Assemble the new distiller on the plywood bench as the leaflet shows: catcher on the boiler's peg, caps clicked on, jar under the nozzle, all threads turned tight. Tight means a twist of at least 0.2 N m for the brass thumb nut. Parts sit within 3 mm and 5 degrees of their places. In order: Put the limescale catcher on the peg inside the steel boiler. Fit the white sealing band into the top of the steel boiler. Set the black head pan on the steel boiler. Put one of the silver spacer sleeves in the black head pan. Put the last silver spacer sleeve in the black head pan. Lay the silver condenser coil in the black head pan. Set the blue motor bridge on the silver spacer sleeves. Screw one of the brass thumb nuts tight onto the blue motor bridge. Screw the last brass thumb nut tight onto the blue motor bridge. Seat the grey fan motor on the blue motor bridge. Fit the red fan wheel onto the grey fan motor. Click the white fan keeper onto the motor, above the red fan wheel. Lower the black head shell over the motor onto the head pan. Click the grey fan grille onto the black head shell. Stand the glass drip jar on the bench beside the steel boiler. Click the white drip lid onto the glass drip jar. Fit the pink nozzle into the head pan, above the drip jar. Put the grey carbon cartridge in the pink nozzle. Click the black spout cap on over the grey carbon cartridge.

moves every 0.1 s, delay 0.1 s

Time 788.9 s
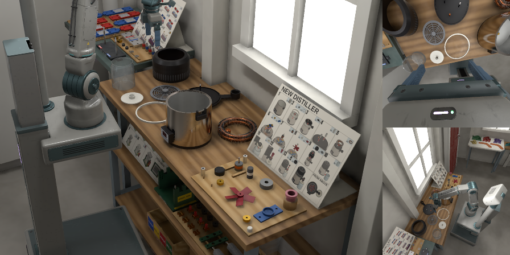C533 R461761823499600500539501408110e411673756

hold
B496500500
B486500500
B471500500
B457500501
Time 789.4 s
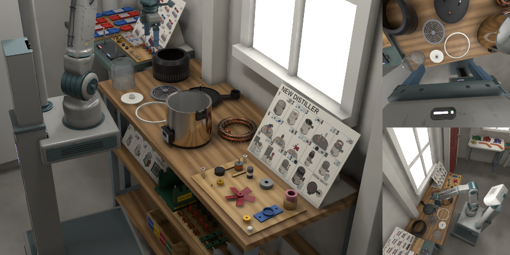C533 R458761822499600500539501408110e409673755

B446500501
B439500502
B435500501
B436500502
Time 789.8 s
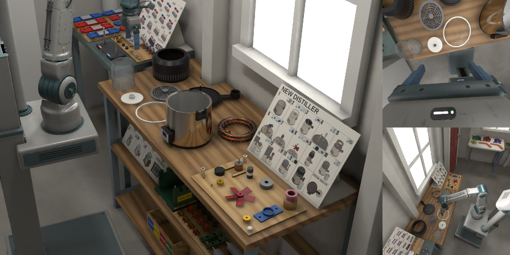C533 R434761812499600500539501408110e384673745

B440500501
B449500501
B460500501
B474500500
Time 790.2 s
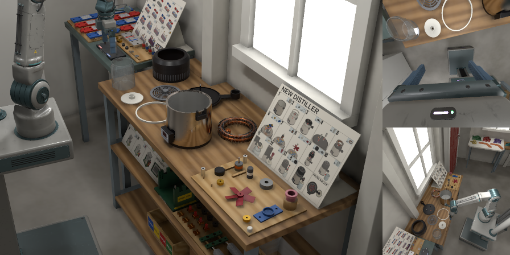C533 R415760804500600500540501408110e368673738

B488500499
B498500494
B502500485
B501500473
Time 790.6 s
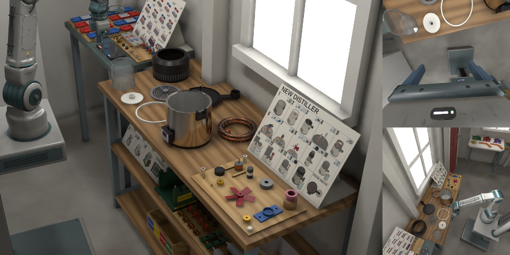C533 R411761802500600500539501408110e361673735

R500500499 B501500462
R501500499 B501500452
B501500443
B501500435
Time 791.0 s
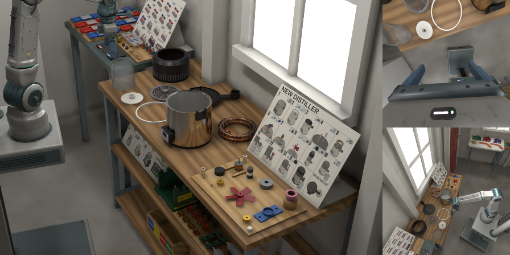C533 R424761791500600500526500404110e365673731

B501500429
R500500499 B501500423
B501500418
B502500415
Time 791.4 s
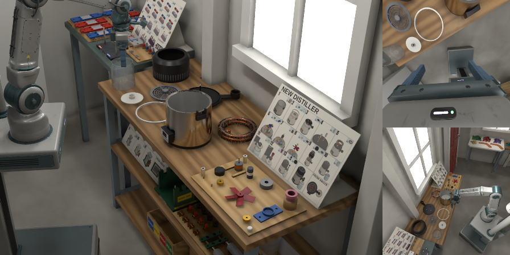C533 R437761774500600500508500400110e368673727

B502500414
B502500414
B502500415
B502500419
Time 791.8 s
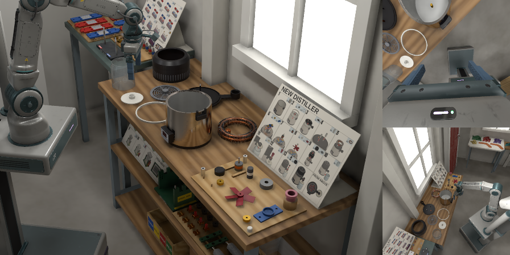C533 R450761748500600501484501401110e372673719

B501500423
B501500430
B501500437
B501500446
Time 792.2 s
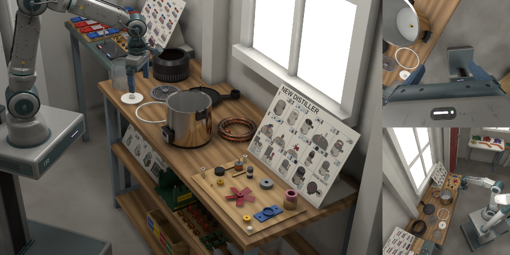C533 R456761723500600501464501407110e374673711

B501500454
R500499501 B501500465
B501500476
R500500501 B500500487
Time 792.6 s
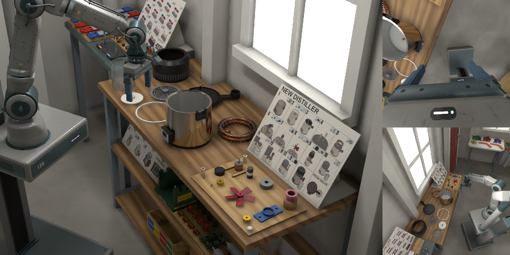C533 R457761708500600501453501412110e374673706

B501500498
R499500501 B504500509
B510500521
R501500500 B515500532
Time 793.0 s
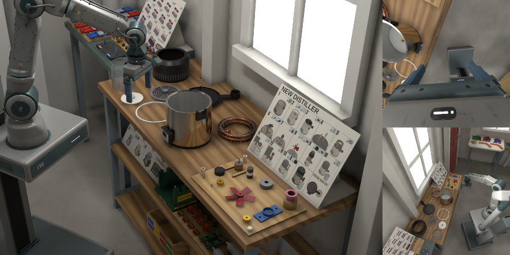C533 R459761709500600501453501412110e375673705

R501500500 B520501541
B524501550
R500500501 B529501558
B533502565
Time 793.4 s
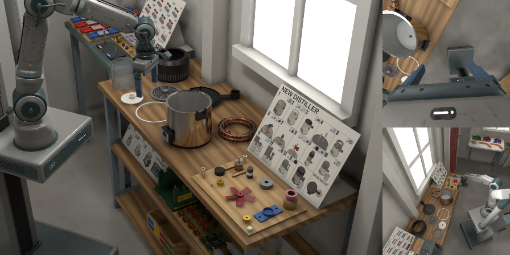C533 R466761721500600501466501406110e384673706

B536502572
B538503578
R500500501 B540503581
B542503584
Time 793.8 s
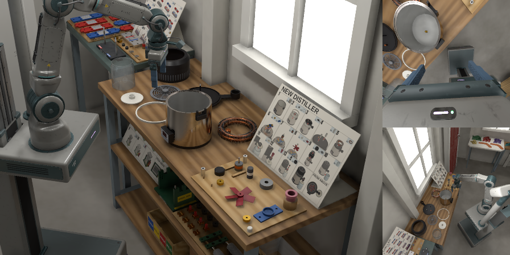C533 R474761739500600501484501401110e395673708

B543503584
B543503586
B542504586
B541504583
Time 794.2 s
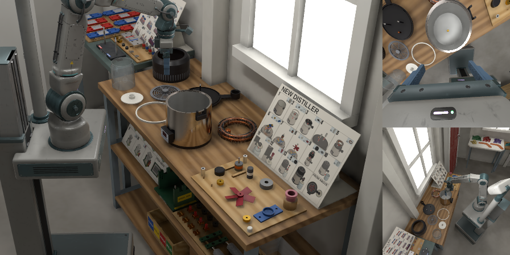C533 R479761768500600500511501401110e413673718

B539503578
B536503571
B533503566
B530502560
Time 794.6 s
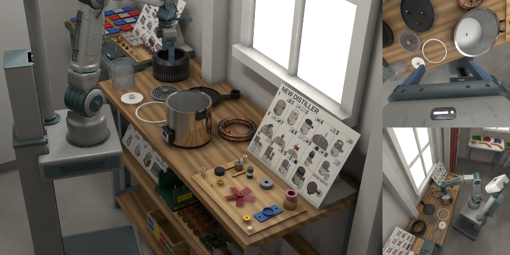C533 R478761788499600500530501405110e421673725

B526502549
R501500499 B522501541
B517501533
B511501523
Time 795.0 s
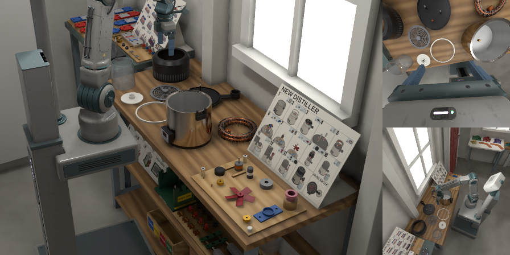C533 R475761804499600500544500410110e429673734

R500500499 B506501513
R500499498
hold
hold
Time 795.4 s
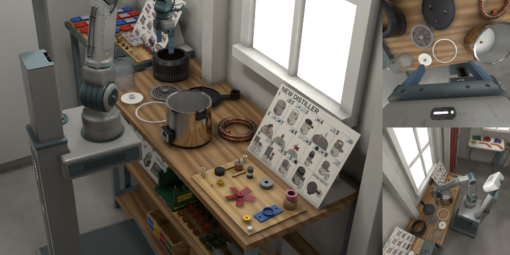C533 R475761805499600500546500411110e430673735

hold
hold
hold
R501488498 B500500500
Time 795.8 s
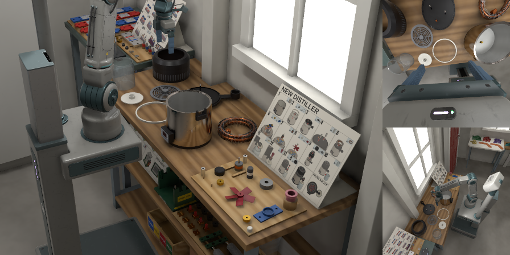C533 R474761805499600500546501411110e430673735

R504477495
R511480485
R518493474
R527509462500499500500
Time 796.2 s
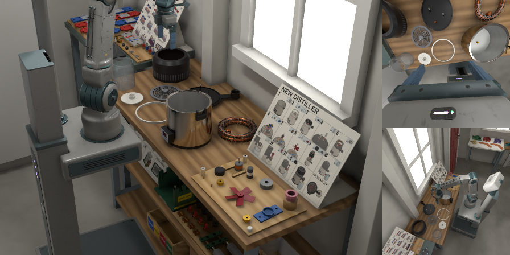C533 R477754802500600500546501411110e429672732

R533519454
R536525449500499500500
R536526449499499500500
R536526449499499500500
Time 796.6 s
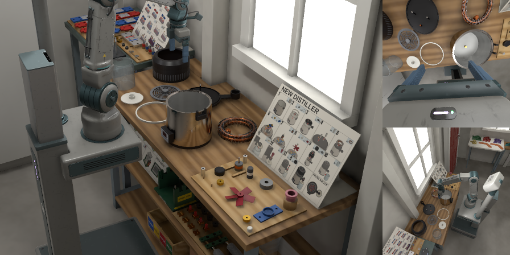C533 R493763781499600501547501412110e431671727

R536525449500499500500
R537525449500499500500
R537525449
R537525449499499499500
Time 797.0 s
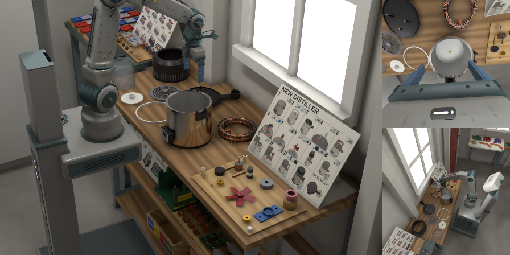C533 R509774760499600501548501412110e438673729

R536525449499498499500
R536525449
R537525449500499500500
R537526449
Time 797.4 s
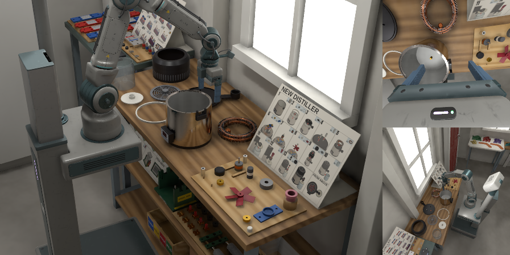C533 R524784739499600500550501414110e451677732

R537525449500499499500
R536525449e542520497
R536525449499499500500
R537526449499499500500
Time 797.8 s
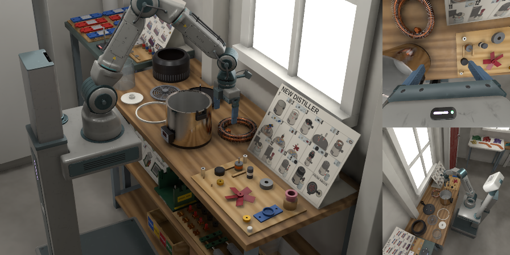C533 R540795719499600500551501414110e469685730

R537525449
R536525449500499499500
R537525450500498499500
R537525450
